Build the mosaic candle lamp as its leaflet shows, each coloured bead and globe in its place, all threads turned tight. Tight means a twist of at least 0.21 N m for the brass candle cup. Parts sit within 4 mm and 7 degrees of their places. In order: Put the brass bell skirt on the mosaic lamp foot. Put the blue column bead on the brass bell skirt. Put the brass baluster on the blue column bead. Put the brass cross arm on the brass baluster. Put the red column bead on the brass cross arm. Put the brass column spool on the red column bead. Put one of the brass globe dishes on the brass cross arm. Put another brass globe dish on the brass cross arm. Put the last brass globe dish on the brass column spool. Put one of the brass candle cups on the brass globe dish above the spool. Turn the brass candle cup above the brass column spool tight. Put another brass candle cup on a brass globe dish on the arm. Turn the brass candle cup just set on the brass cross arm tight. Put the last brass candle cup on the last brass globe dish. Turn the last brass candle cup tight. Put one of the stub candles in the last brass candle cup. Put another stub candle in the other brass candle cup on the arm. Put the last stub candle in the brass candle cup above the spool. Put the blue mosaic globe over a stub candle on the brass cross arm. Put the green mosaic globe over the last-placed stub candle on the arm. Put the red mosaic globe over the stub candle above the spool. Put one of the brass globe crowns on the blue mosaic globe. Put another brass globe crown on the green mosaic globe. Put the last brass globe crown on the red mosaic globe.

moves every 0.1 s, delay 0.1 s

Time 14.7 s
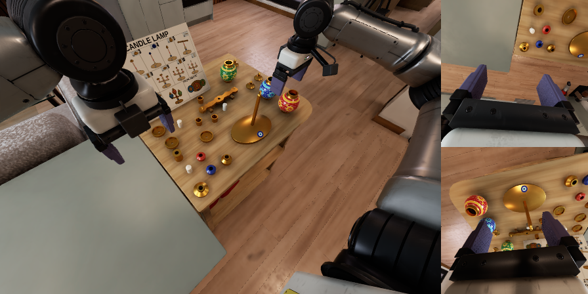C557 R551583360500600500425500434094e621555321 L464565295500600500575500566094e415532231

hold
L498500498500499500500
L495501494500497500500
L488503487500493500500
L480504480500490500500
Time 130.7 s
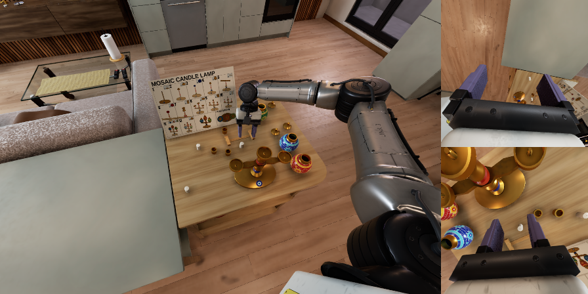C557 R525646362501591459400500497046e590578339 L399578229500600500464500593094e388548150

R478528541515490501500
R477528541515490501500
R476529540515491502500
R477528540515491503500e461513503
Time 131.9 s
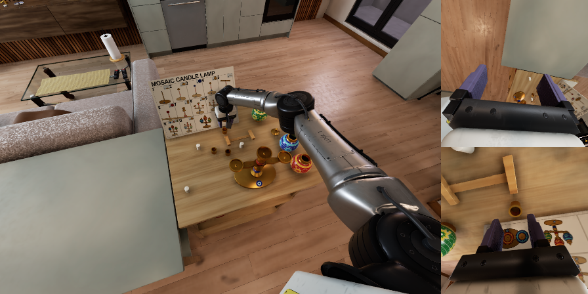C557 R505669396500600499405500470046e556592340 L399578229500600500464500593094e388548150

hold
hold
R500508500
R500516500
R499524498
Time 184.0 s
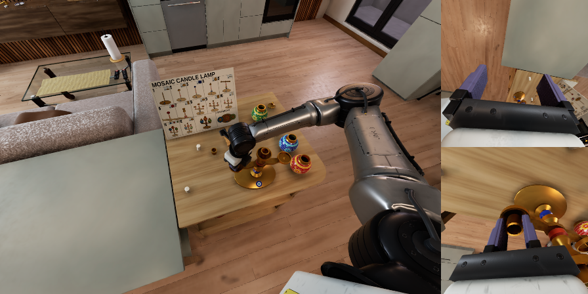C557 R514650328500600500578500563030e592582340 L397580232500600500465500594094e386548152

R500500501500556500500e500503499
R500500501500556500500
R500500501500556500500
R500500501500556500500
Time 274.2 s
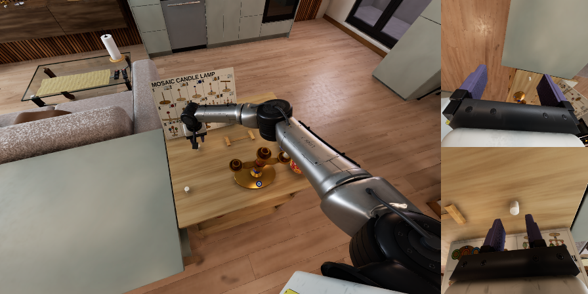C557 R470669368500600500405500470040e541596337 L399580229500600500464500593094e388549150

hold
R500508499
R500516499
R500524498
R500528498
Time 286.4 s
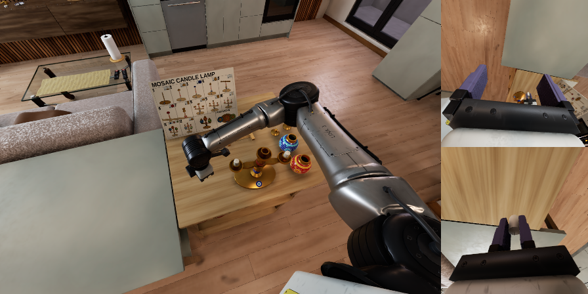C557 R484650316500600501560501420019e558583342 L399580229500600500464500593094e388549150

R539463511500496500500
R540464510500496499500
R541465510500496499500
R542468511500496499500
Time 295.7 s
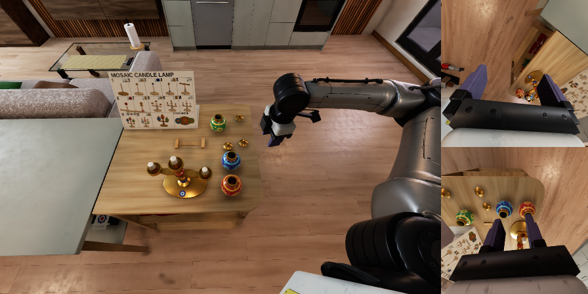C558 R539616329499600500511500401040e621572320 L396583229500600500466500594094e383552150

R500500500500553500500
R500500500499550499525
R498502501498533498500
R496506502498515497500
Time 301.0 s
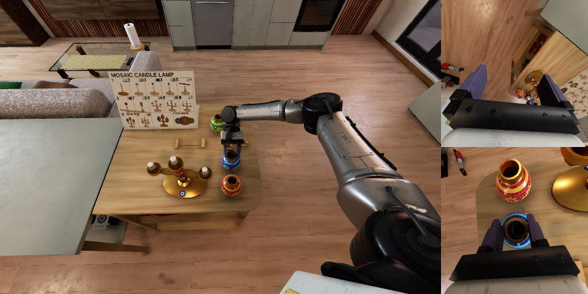C558 R511665340501571429400500498045e575595338 L396583229500600500466500594094e383552150

R494467501500502500500
R487458500500505500500
R474457499500510500500
R463461497500513500500
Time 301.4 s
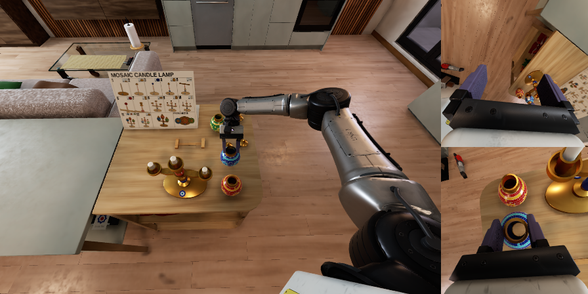C558 R508652340499571430400500502045e577591338 L396583229500600500466500594094e383552150

R456463496499515500500e486486504
R455463496499516500500
R455463497500517500500
R455463497500516501500
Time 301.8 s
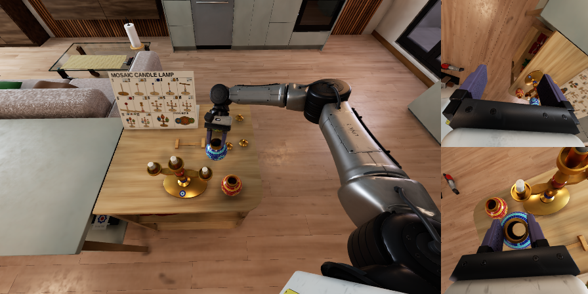C558 R488634338482571432403501526045e570584341 L396583229500600500466500594094e383552150

R454464497500516501500
R453467497500517500500
R450472497500517500500e475485501
R448479497500517500500
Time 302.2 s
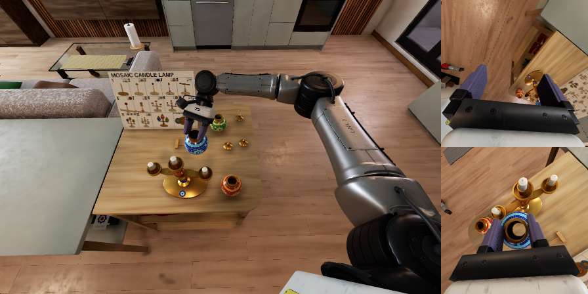C558 R468620337466571438413500549045e560579341 L396583229500600500466500594094e383552150

R449486497500516500500
R454492497500514501500
R467496498501510501500
R480499499501507500500
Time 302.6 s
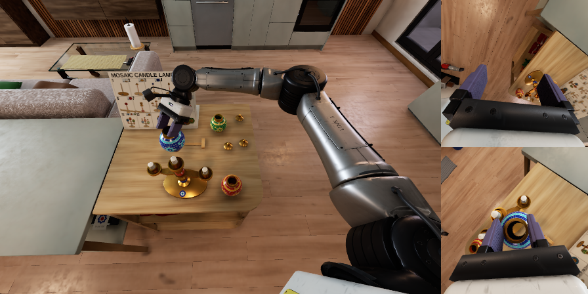C558 R448614336453570447425500567045e548576341 L396583229500600500466500594094e383552150

R491500501
hold
hold
hold
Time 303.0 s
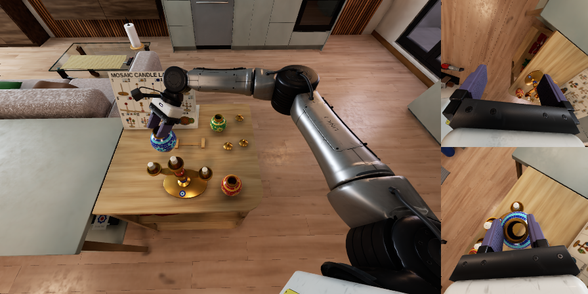C558 R444614336451571450428500570045e546576340 L396583229500600500466500594094e383552150

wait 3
R495500494
R488500488
R481501479
R476501474e478496496
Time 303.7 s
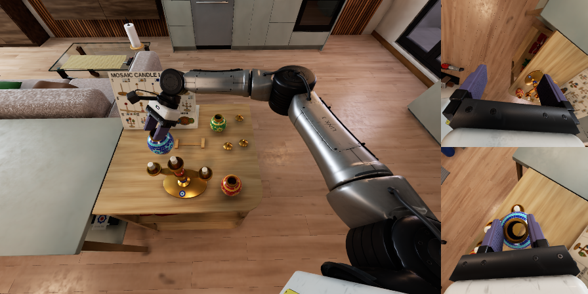C558 R441615332451571450428500570045e544576340 L396583229500600500466500594094e383552150

R474502472
R475503474
R484511483
R493518492
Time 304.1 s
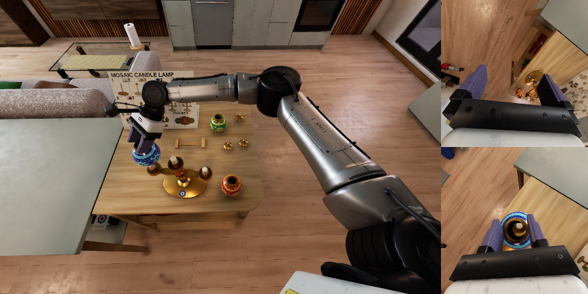C558 R430617320451571450428500570045e533576337 L396583229500600500466500594094e383552150

R498519498
R500517500
R500514501
R500511500
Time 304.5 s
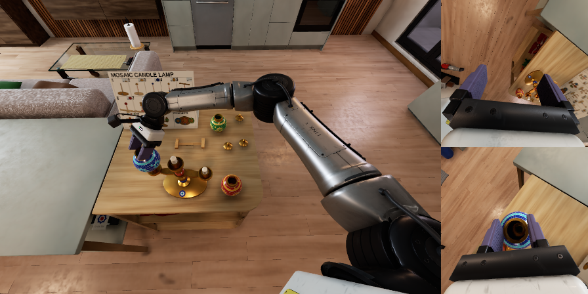C558 R429624320451571449428500570045e533580337 L396583229500600500466500594094e383552150

R500509500
R500509500
R500509500
R500509500
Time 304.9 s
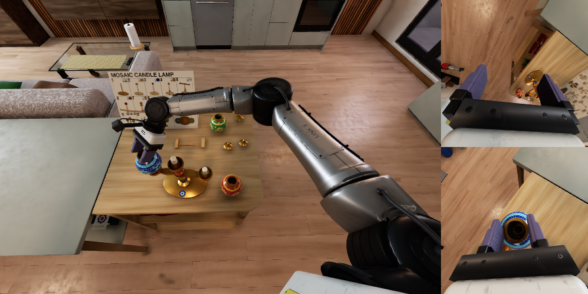C558 R429628320451571450428500570045e532583337 L396583229500600500466500594094e383552150

R500508501
R500506501
R500503500
R500501500e500497500
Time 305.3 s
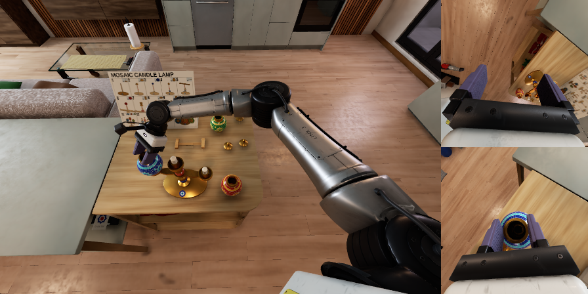C558 R429631320451571449428500570045e532585336 L396583229500600500466500594094e383552150

hold
hold
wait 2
R500500500500500500520
hold
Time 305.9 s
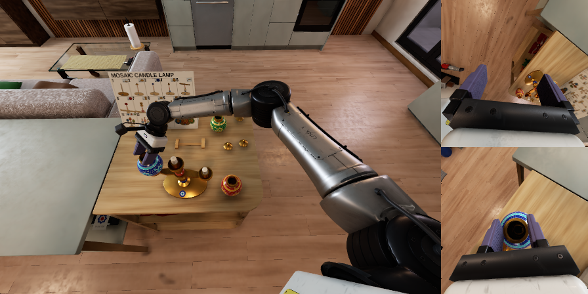C558 R429632320451571449428500570045e532584336 L396583229500600500466500594094e383552150

hold
hold
hold
hold
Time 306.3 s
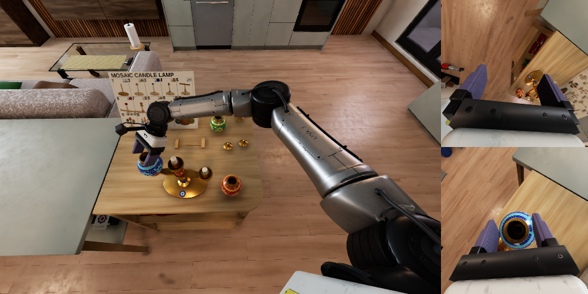C558 R429632320451571449428500570065e532585336 L396583229500600500466500594094e383552150

R501496501
R504489504
R509484511500502500500
R516484520500505500500
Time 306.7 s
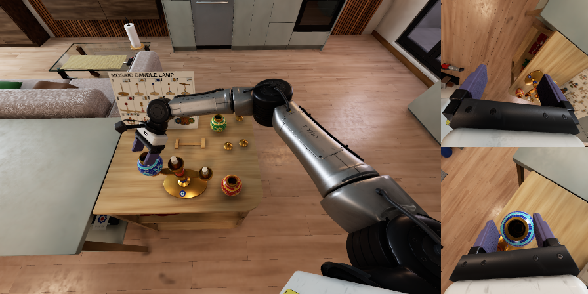C558 R431628322450571450429500571065e534582337 L396583229500600500466500594094e383552150

R523491529500509500500
R529503536500513500500e535498508
R532513540500515500500e536499507
R533516543500516500500
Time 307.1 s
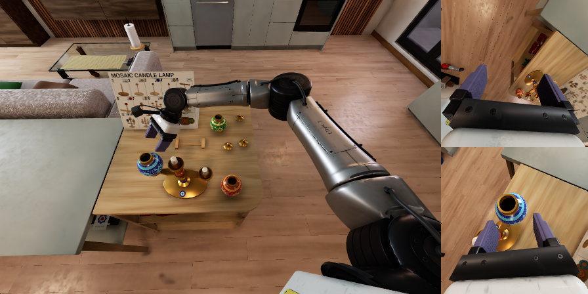C558 R442628336442571460443500582065e548581340 L396583229500600500466500594094e383553150

R533515543500516500500
R533516543499516500500
R533516543500516500500
R533516543500517500500e528502499
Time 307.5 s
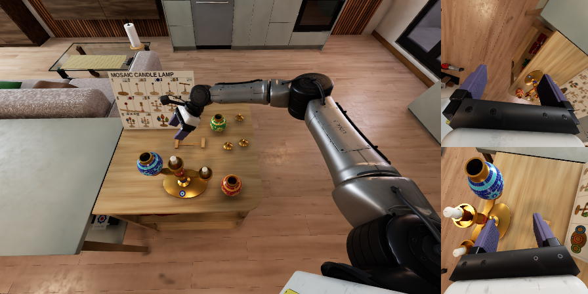C558 R455634353435571472461500592065e559582341 L396583229500600500466500594094e383552150

R533515543500517500500e524501499
R534515544500516500500e523502498
R534516543500516500500
R534515543500516500500
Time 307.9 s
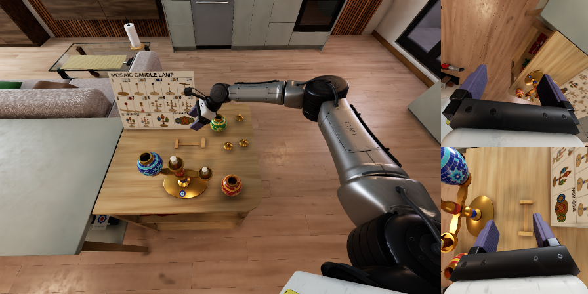C558 R470640371430570489484500599065e570584340 L396583229500600500466500594094e383552150

R533515543500517500500
R534516543500517500500
R533515541501516500500
R531514538501514499500
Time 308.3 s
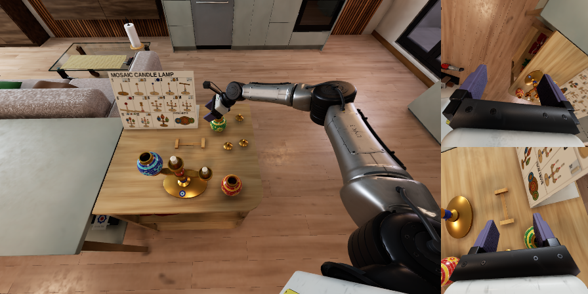C558 R484647389429570506509501600065e577587339 L396583229500600500466500594094e383552150

R524510531500512500500
R515507521500508500500e499501500
R508504511500504500500
R503501504
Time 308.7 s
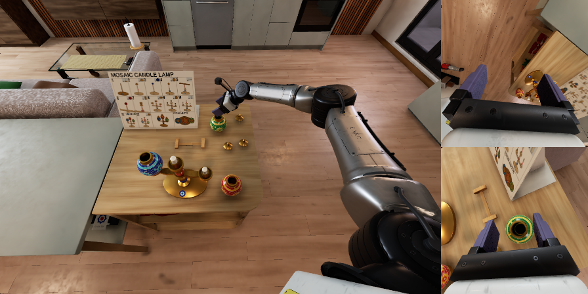C558 R494651401431571517524501597065e578589339 L396583229500600500466500594094e383552150

hold
hold
hold
hold
R499508499
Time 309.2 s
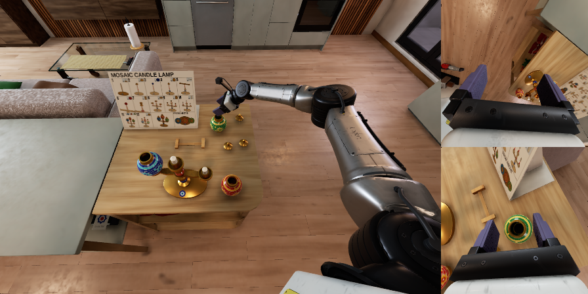C558 R494651401431571517524500597065e578589338 L396583229500600500466500594094e383552150

R498516498
R498525497
R498527498500501500500
R499524499
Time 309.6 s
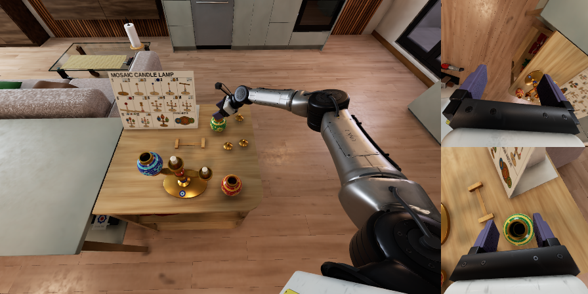C558 R493660401431571517524501597065e576595338 L396583229500600500466500594094e383552150

R500517500
R501509501
hold
hold
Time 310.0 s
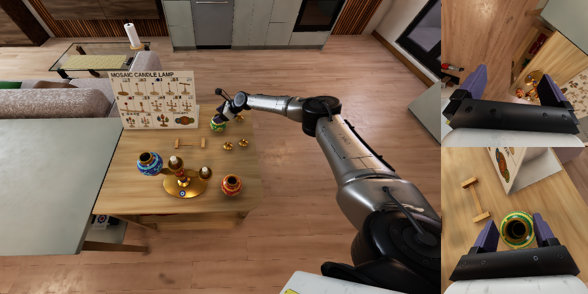C558 R493665401431571517525500597065e574598337 L396583229500600500466500594094e383552150

R500500500500500500460
R500500500500500500460
R500500500500500500460
hold
R500500499500500500460
R500500499500500500460
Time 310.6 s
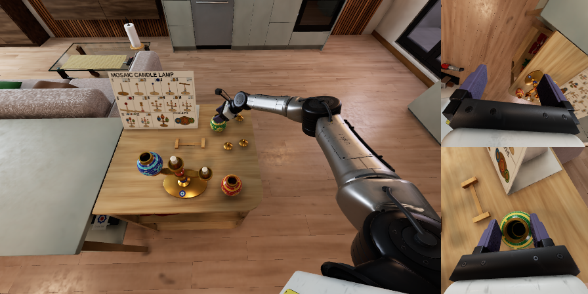C558 R493665401431571517525500597045e574598337 L396583229500600500466500594094e383552150

R500500500500500500460
R500501500500500499490
R500501500501500499490
R500501500501500500490
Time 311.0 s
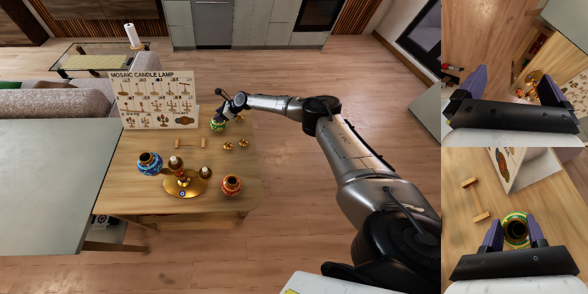C558 R493665401432571517525500597044e574597337 L396583229500600500466500594094e383552150

hold
hold
hold
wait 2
R500493500
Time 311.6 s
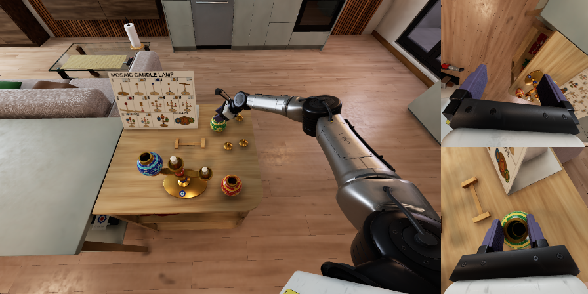C558 R493665401432571517525500597044e574597337 L396583229500600500466500594094e383552150

R500484499500499500500
R500471495500498500500
R501462488500496500500
R502463475500492500500e526473499
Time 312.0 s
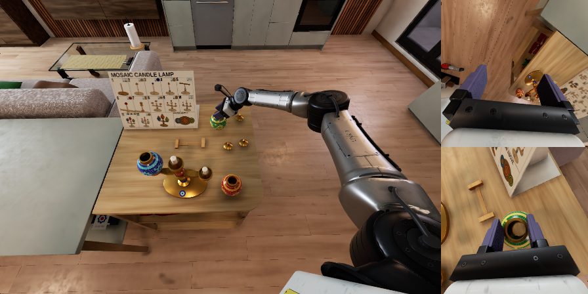C558 R493656399431571516523500597044e577593338 L396583229500600500466500594094e383552150

R503468463500488500500e528476497
R503473455500486501500e528481495
R504475452500486501500
R504475452499485500500
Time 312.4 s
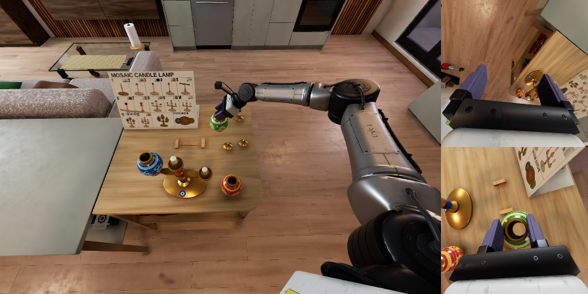C558 R495642380429571503504499600044e591582336 L396583229500600500466500594094e383552150

R504475452499485500500
R504474452500485500500
R504475451500485500500
R504475452500484500500
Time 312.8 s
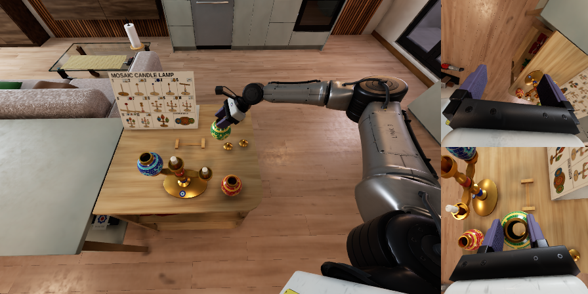C558 R496632359431571488482499598044e601578333 L396583229500600500466500594094e383552150

R504475452499485500500
R504475452499485500500
R504475452500485500500
R504477456500486501500
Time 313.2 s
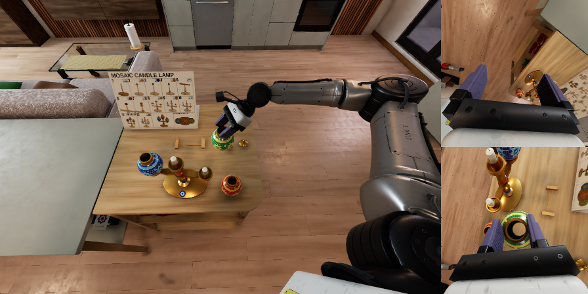C558 R498623341434571475464500593044e605576331 L396583229500600500466500594094e383552150

R504480462499488501500
R503485473499491500500
R501490483500494500500
R500495492
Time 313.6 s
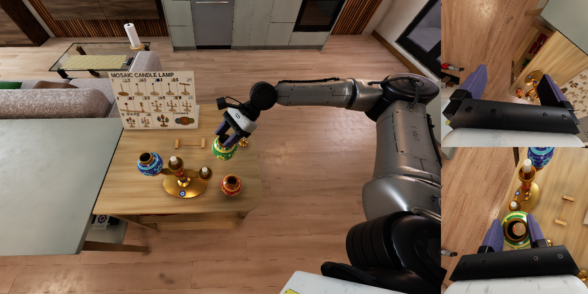C558 R499615327439571464450500586044e608574329 L396583229500600500466500594094e383552150

hold
hold
hold
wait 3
R493500496e494497504
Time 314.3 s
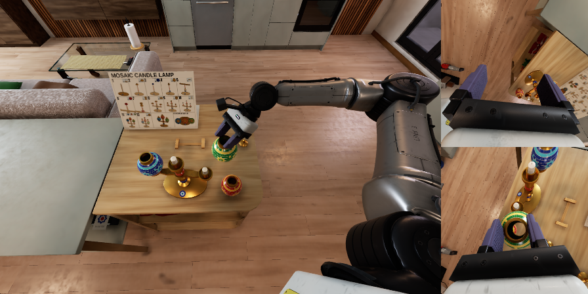C558 R499615326439571464449500586044e608574329 L396583229500600500466500594094e383552150

R485500491e487495508
R476500486
R470500483
R467501481
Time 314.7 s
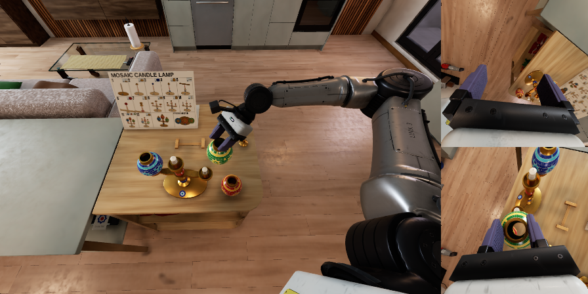C558 R494615323439571464449500586044e603573332 L396583229500600500466500594094e383552150

R469503482500500499500
R480510487
R491517494
R498520499
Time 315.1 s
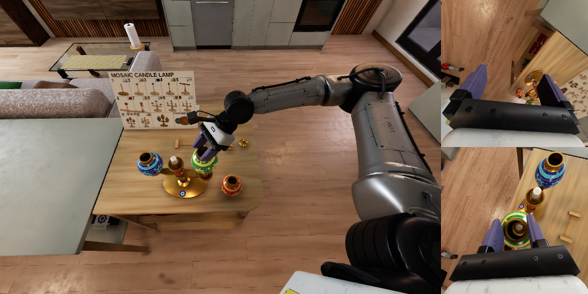C558 R481617315440571464449500586044e590573337 L396583229500600500466500594094e383552150

R500518500
R500514500
R500510500
R500509501
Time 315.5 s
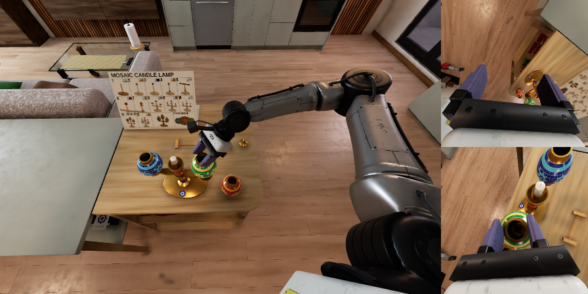C558 R481625315440571464449500586044e588576337 L396583229500600500466500594094e383552150

R501509501
R501509500
R500509500
R500508500
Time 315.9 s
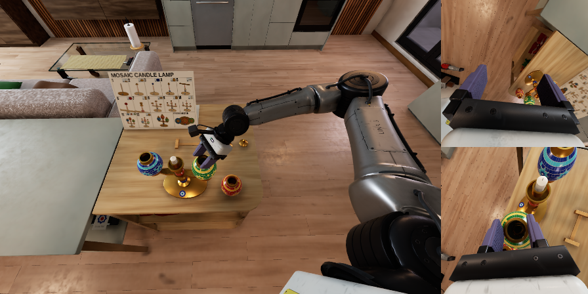C558 R481629315440571464449500586044e588578337 L396583229500600500466500594094e383552150

R500506500
R500503500
hold
R500500501
